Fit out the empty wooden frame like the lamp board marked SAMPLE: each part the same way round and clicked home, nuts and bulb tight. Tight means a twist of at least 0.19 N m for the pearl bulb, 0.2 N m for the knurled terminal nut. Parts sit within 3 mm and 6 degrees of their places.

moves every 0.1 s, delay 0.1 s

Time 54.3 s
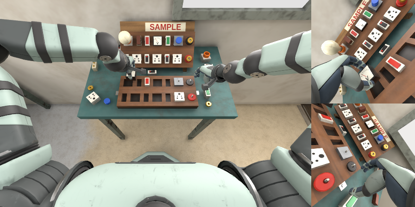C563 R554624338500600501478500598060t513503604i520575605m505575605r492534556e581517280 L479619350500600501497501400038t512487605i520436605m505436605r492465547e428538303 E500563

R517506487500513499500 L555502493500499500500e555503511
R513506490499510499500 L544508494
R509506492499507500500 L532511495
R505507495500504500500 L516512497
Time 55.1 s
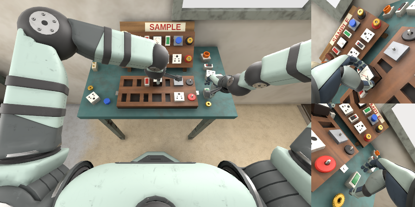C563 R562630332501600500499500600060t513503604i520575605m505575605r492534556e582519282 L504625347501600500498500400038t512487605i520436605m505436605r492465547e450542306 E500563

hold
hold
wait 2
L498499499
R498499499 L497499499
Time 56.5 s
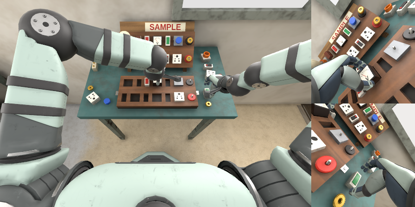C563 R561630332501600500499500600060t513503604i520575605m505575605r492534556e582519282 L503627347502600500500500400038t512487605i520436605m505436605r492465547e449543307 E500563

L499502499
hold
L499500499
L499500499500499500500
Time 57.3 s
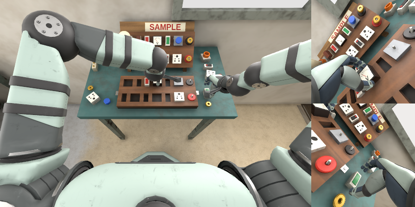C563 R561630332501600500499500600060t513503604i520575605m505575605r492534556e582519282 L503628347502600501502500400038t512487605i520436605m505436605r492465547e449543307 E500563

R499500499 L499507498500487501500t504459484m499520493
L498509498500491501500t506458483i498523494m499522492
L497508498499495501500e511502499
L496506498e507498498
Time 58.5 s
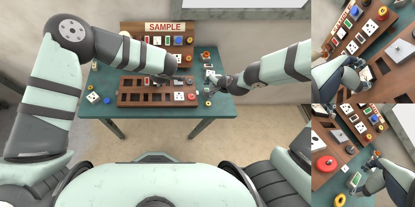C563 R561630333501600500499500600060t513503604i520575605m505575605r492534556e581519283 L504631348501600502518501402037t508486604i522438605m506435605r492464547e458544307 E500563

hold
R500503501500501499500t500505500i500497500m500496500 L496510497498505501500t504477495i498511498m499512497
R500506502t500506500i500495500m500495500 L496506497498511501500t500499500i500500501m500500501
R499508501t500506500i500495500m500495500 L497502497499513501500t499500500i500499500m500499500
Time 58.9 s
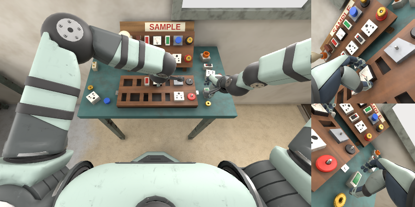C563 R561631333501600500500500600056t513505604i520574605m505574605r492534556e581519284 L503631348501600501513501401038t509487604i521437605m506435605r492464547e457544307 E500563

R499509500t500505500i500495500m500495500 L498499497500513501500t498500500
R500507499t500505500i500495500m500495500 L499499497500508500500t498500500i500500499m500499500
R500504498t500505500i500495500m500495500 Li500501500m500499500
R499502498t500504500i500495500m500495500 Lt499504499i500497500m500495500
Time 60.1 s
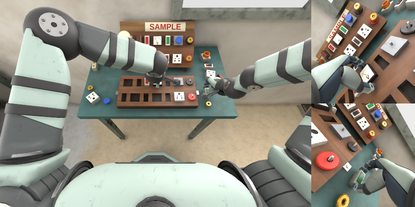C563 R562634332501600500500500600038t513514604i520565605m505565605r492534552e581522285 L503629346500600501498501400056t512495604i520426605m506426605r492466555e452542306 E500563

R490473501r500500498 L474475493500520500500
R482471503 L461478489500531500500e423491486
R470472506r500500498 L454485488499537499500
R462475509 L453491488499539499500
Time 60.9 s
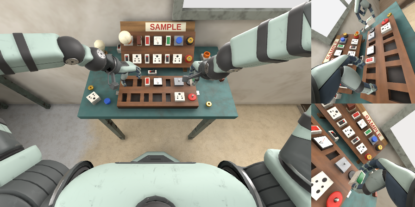C563 R539616339502600500500500600038t513514605i520565605m505565605r492534548e561510280 L471618339501600501419501441059t512497604i520425605m506425605r492466555e401540289 E500563

R456499511500501500500 L456503488500540500500e482510486
R458505511r500501499 L456505488500540500500
R465511509 L455506487500540501500
R476515506 L456506487500540501500
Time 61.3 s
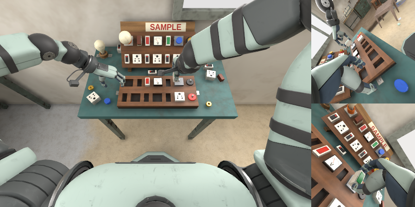C563 R519618345502600500501500600038t513514605i520565605m505565605r492536547e543514284 L449621334501600501400501503059t512497604i520425605m506425605r492466555e393543282 E500563

R488518502 L457508487500541501500
R496518500501500501500 L458510488500540501500
R500514500 L463511489500534501500
R500508500 L470512491500528501500
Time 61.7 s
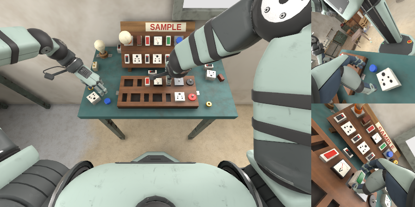C563 R515624345502600500501500600038t513514605i520565605m505565605r492536547e539518288 L433624330501600501414500551059t512497604i520425605m506425605r492466555e399539286 E500563

R500503499 L481512494500518501500
L492510496500508501500e513501510
L498506497e507501506
L500502498500501500500
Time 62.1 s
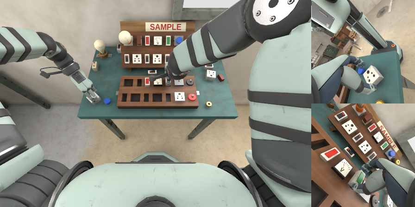C563 R515626345502600500501500600038t513514605i520565605m505565605r492536547e538519289 L426629328500600501428500569059t512497604i520425605m506425605r492466555e407536292 E500563

L501500499
hold
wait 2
R502500499 L502499499
R503500498 L503499499
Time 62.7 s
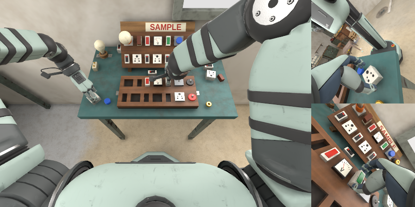C563 R515626345502600500501500600038t513514605i520565605m505565605r492536547e538519289 L426630328501600501428500570059t512497604i520425605m506425605r492466555e408537292 E500563

L503499499
R502499499
hold
hold
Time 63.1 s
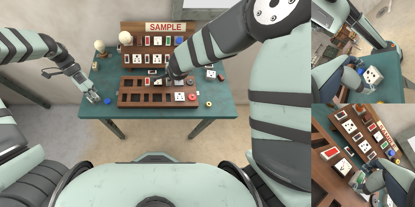C563 R516626345502600500501500600038t513514605i520565605m505565605r492536547e538519289 L426630328501600501428500570059t512497604i520425605m506425605r492466555e408537292 E500563

R501502500500500499500
R500504501
R500505501500500499500
R501504500
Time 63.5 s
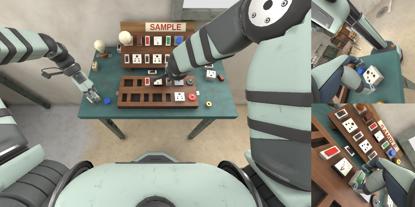C563 R516627346503600500501500600038t513514605i520565605m505565605r492536547e538520290 L426630328501600501428500569059t512497604i520425605m506425605r492466555e408537292 E500563

R501503499
R501502498
hold
R501501499
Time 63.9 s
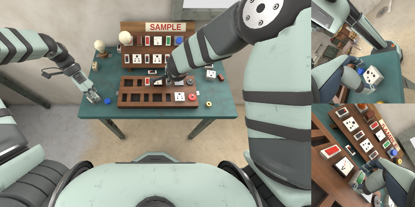C563 R516629346503600500501500600038t513514605i520565605m505565605r492536547e537521291 L426630328501600501428500569059t512497604i520425605m506425605r492466555e408537292 E500563

hold
hold
R501503499500505500500t502529491i498485497m500486496
R500506499500509500500t503539484i498479494m500480493
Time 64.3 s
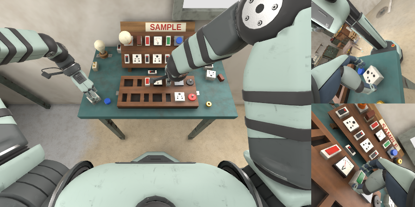C563 R516629346503600500501500600038t513514605i520565605m505565605r492536547e537522291 L426630328501600501428500569059t512497604i520425605m506425605r492466555e408537292 E500563

R500507499500509500500t504541483e495510506
R501509498500507500500t506542483i498478494m499478492e500511509
R502509498e503510509
R502507499e504508507
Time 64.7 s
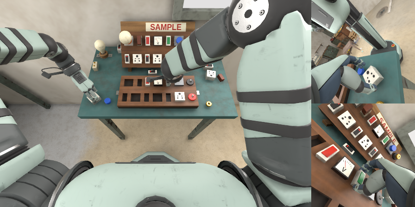C563 R516631346503600501513499599037t509514604i520563605m507565605r492536547e535524293 L427630328501600501428500569059t512497604i520425605m506425605r492466555e408537293 E500563

R502508498e502508506
R502510498t509542482e499508506
R501512498e498509506
R501514498498501500500t507542482
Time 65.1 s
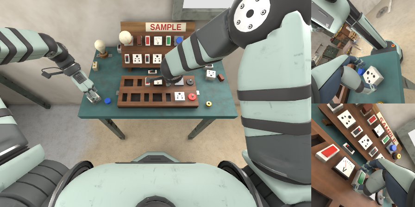C563 R516631347503600501513498599037t509514604i520563605m507564605r492536547e537525295 L427629329501600501428500569059t512497604i520425605m506425605r492466555e408537293 E500563

R502515497
R502516497498500500500
hold
hold
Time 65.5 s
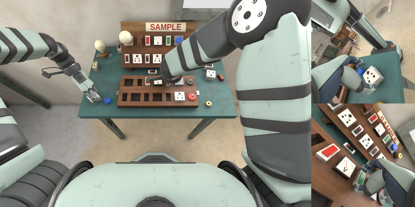C563 R515632347503600501513499599037t508514604i520563605m506564605r492536547e537526296 L427629329501600501428500569059t512497604i520425605m506425605r492466555e408537294 E500563

R502506497499493500500t504523495i499489498m499489497 L501502501t500496500i500503500m500504500
R503499498499487501500t500499500i500499500m500499500 L501505501t500495500i500505500m500505500
R503497498500489501500i501500500m501500500 L502508501t500495500i500505500m500505500
Ri500500499m500501500 L502509499t500495500i500505500m500505500e503503505
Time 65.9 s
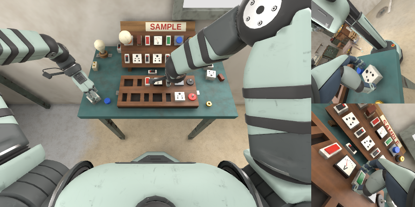C563 R516631346502600500503500600040t511511604i520564605m506564605r492536547e540525294 L427631328501600501428500570052t513493605i520428605m506428605r492466555e408537293 E500563

Rt497501500i500501500m500501500 L500507497t500496500i500505500m500505500
R500499498500500500500t498500500m500501500 L500504497t500496500i500505500m500505500
Rt499496499i499503500m500505500 L501502498t500496500i500505500m500505500
Rt502493500i499508500m500509500r500499504 Lt500496500i500505500m500505500
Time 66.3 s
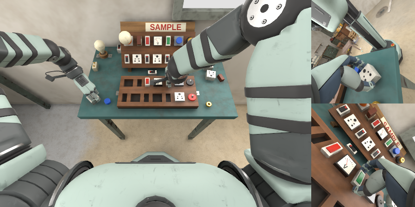C563 R516632346502600500501500600043t508511604i520566605m506567605r492536547e541524294 L427634328501600501428500570042t513489605i520434605m506434605r492466555e409539294 E500563

Rt503495500i500509500m499508500r500498505 Lt500497500i500502500m500502500
Rt504498501i500504500m499503500r500498506 Lt501487498i499505499m500505498r500500498
Rt502501500i500499500m499499500r500499505 Lt501477495i499509498m499509497
Rt502501500m500497500 Lt502475494i499511498m499511497r500500497
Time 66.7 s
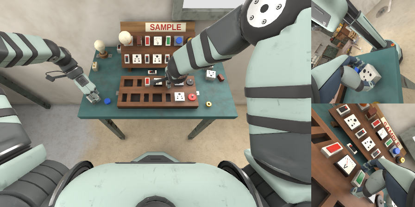C563 R516632346502600500501500600056t511505604i520574605m506574605r492534553e541524294 L427635328501600501428500570040t513488604i520435605m506435605r492466554e409539294 E500563

R501498499t501503500i500498500m500499500r500500502 L501498499500499500500t502475494i499513498m499513497
R502493499t501506500i500495500m500496500 L506490499500494500500r500500498
R503488498500499500500i500494500m500495500 L512481499500486500500r500500498
R508486495500498500500m500495500 L520479498500475500500r500500498
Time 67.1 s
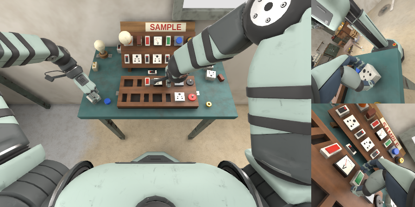C563 R516629346502600500500500600046t513511604i520569605m506570605r492534555e542522292 L429631328501600501422500562038t513487604i520436605m505436605r492466551e406537291 E500563

R514486491500496500500t500506500 L526483498500466500500
R521488487500493500500t500501500 L530487498500462500500t501475494r500500498
R527491484500491500500 L530489499500461500500
R532493482500491500500t500498500 L531491499500460500500
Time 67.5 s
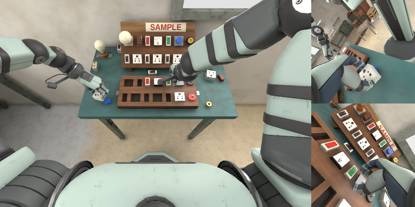C563 R523625342502600500493500600040t513514604i519566605m506567605r492534555e548518290 L439626328500600501402500521038t513487604i520436605m505436605r492466550e395538282 E500563

R533495481500490500500 L531492498500460500500r500499498
R533498481500490500500 L530494498500461500500
R533500481499490500500 L530495499500461500500
R532501481499490500500 L530496499500460500500
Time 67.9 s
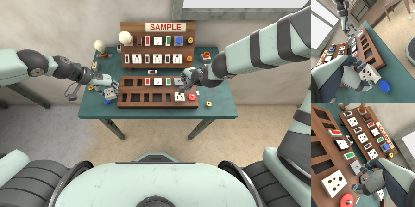C563 R536623334502600500479500598042t513512604i519566605m506567605r492534555e565515285 L451623328500600501407500463038t512487604i520436605m505436605r492465548e387541274 E500563

R532502481500490500500 L530496499500460500500r500499499
R532504481500490500500 L529497499501461500500
R531506481500490500500 L529499499501462500500
R528508482500491500500 L528500499500464500500e563471535
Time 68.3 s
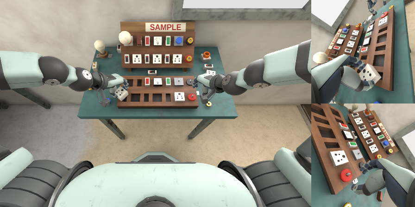C563 R549624326502600500465501594042t513512604i519566605m506567605r492534555e584516278 L464622327500600501442501419038t512487604i520436605m505436605r492464547e395535279 E500563

R526509484500492500500 L526500499500465499500
R522510486500492500500 L523501500501469499500
R518511488500493500500 L519503499501474500500
R513512491500496500500 L513505499500481500500
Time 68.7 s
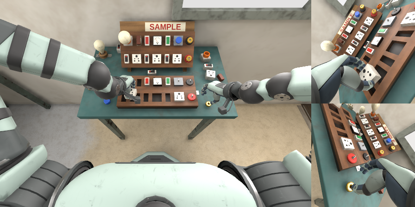C563 R559628320501600500454501589042t513512604i519566605m506567605r492534555e598522269 L474622327500600502485501401038t512487604i520436605m505436605r492464547e424523291 E500563

R507511495500498500500 L506507499500490499500
R502509498 L500507499500496499500
R499506499
hold
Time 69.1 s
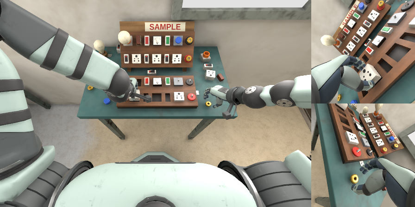C563 R562633318501600500451501587042t513512604i519566605m506567605r492534555e603527268 L477625327500600501499501400038t512487604i520436605m505436605r492464547e439522294 E500563

R500500499 L500499499
hold
hold
hold
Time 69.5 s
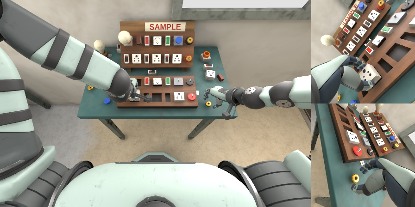C563 R562633318501600500451500587042t513512604i519566605m506567605r492534555e604528269 L477625327500600501499501400038t512487604i520436605m505436605r492464547e439522294 E500563

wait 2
R498499499 L497500499
hold
R498499499
hold
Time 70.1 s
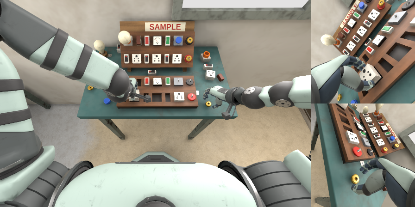C563 R562633318501600500451500587042t513512604i519566605m506567605r492534555e603527269 L476625327500600501499501400038t512487604i520436605m505436605r492464547e439522295 E500563

hold
L500502499
L500504499501501500500
L499505499
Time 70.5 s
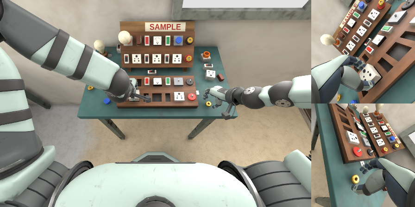C563 R562633318501600500451501587042t513512604i519566605m506567605r492534555e603527269 L477626327500600501499501400038t512487604i520436605m505436605r492464547e439522295 E500563

L499505499
L499503499
L499502499
hold
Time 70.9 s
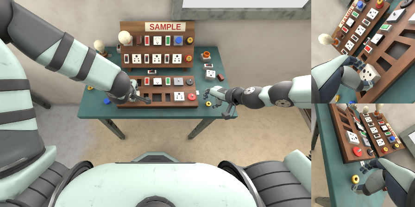C563 R562633318501600500451501587042t513512604i519566605m506567605r492534555e603527269 L477628327500600502498502400038t512487604i520436605m505436605r492464547e440524296 E500563

hold
L499500499
hold
L499500499500499500500t502471492i499515497m500515496
L499503499500495500500t503461485i498521494m500520492
L499505499500492500500t504459484
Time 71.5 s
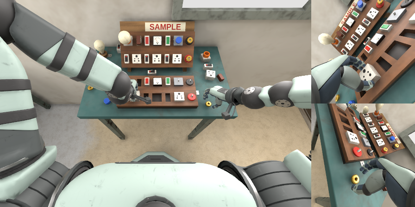C563 R562633318501600500451501587042t513512604i519566605m506567605r492534555e604527269 L477628327500600502501502400038t512487604i520436605m505436605r492464547e442524297 E500563

L499507498500492500500t504458483i498523494m499522492
L498508498500494500500r500499500
L498508498
L497506498
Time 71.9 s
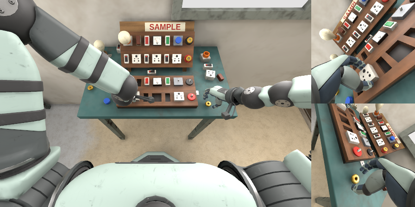C563 R561633318501600500451500587042t513512604i519566605m506567605r492534555e603528269 L477630327500600503509502400037t509486604i520437605m506436605r492464546e445525298 E500563

L497507498t508458483
L497509498
L497511498
L497513497498499500500
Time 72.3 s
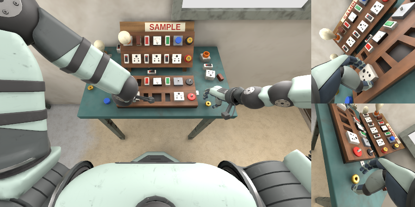C563 R561633318501600500451500587042t513512604i519566605m506567605r492534555e603528270 L477630327500600503509503400037t510486604i520437605m506436605r492463546e446526298 E500563

L497514497
L497513497
hold
hold
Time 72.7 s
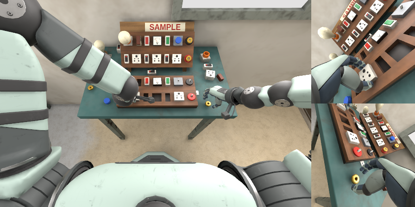C563 R561633319501600500451500587042t513512604i519566605m506567605r492534555e603528270 L477631328501600502509502400037t509486604i520437605m506436605r492463546e446527299 E500563

L497513497
hold
Rt500502500i500499500m500498500 L497512497499501501500t505467490i498517496m499517495
R499502501t500505500i500495500m500495500e503504500 L498506497499506501500t502488498i499506499m500506499
R499506501m500495500e504507502 L499500497499511500500t500501500i500499500m500500501
R499508500t500504500i500496500m500495500e504509505 L499498498499509500500m500499500
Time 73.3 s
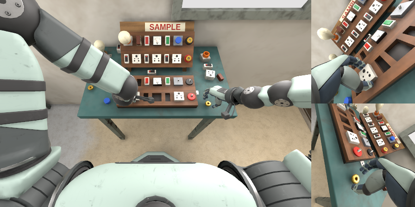C563 R561634319501600500451500587038t513514604i519565605m506565605r492534555e603528270 L477631328500600502506502400038t510487604i520437605m506436605r492463546e445526299 E500563

R499509498t500504500i500496500m500495500 Lt498500500
R500508498i500496500m500495500 Lt498500500i501500500m500499500
R500506498t500503500i500496500m500495500 Lt499502500i500498500m500497500
R499502499t500503500i500496500m500495500 Lt500506500i500494500m500493500r500501502
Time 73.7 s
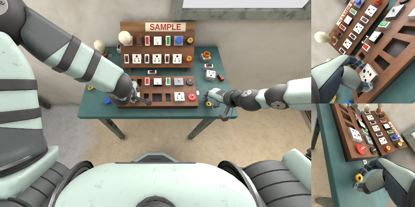C563 R561638318501600500451501587026t513519604i519559605m505558605r492534555e605532272 L477631327500600501498501400043t510489604i520434606m506434606r492463546e442526298 E500563

Rt500503500i500496500m500495500 Lt502506500i500492500m500492500r500501504
Rt500504500i500496500m500495500 Lt502503500i500494500m500495500r500501504
Rt500499500i500496500m500500499 Lt502500500i500499500m500499500r500501505
Ri500496500m500500499 Lm500502500r500501504
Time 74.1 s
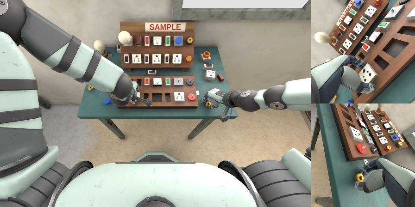C563 R561639318501600500451500587021t513520605i520554605m506554606r492534555e605532272 L477631327500600501498501400055t511494604i520426606m506426606r492465550e442526298 E500563

Rt500502500i501500500m500498499 Lt501499500i500502500r500501504
Rt500510498i500498499m500495499r500500499
Rt501515497i499496499m499493498r500500497
R499499500i499495499 L499498499t501498500m500502499
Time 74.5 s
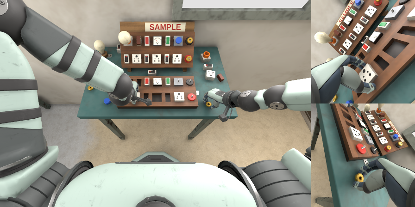C563 R561639318501600500451500587019t513521604i520553605m506553605r492534555e605532272 L477631327500600501498501400053t512493604i520428606m506428606r492466555e442526298 E500563

R496492503500502500500t501513497i499495498m499492497 L495491500500501500500t500495500i500504499m500505499
R492484508500505500500i499494498r500500498 L487484502500503500500i500504500m500505500
R485478518500510499500r500500498 L471484507500507500500t500499500i500501500m500501500e444498485
R478475527500515499500t501514496m500492497r500500498 L455488512500511500500t500495500i500502500m500502500e419509478
